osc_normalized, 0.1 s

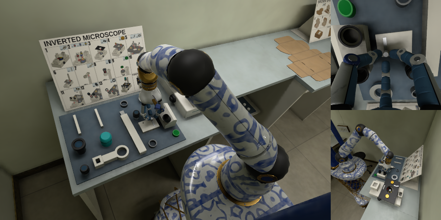R 457 147 54, -24 -4 -97, 56 81 -17, 17, tips 0 -17 146, 14 8 146, -14 8 146. Base. Camera 11 409 754, 50 -37 -78, -44 -89 14

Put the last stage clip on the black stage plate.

[0.003, 0.001, -0.038, 0.000, 0.000, 0.000, 0.75, 0.000, 0.000, 0.000, 0.000, 0.000, 0.000, 0.000, 0.000, 0.000, 0.000, 0.000, 0.000]
